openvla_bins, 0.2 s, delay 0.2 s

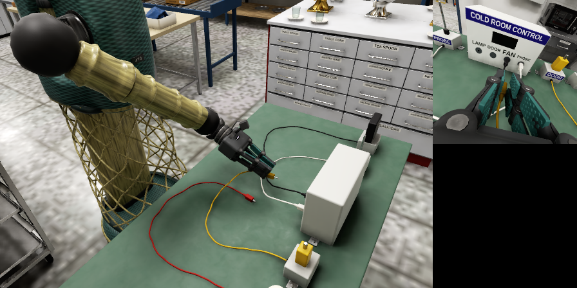R 145 71 925, 78 61 -15, -55 54 -64, 13. Camera 1583, -6 -79 -60

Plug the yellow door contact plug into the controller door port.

159 135 128 128 130 130 0
